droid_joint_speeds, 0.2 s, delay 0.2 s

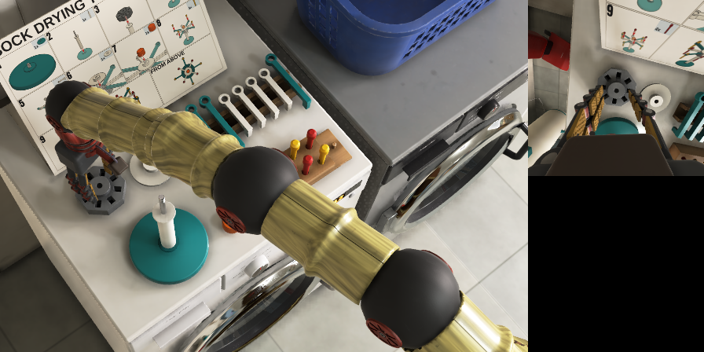R joints 0 67 17 41 0 55 -2, 831 2 71, -1 0 -100, 4 -100 0, 52. Torso joints 410. Base. Camera 253 343 1496, 22 -35 -91, -78 -62 5

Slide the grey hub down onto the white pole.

[0.00, 0.08, -0.01, -0.05, 0.00, -0.03, 0.00, 0.60, 0.000, 0.000, 0.000, 0.00]
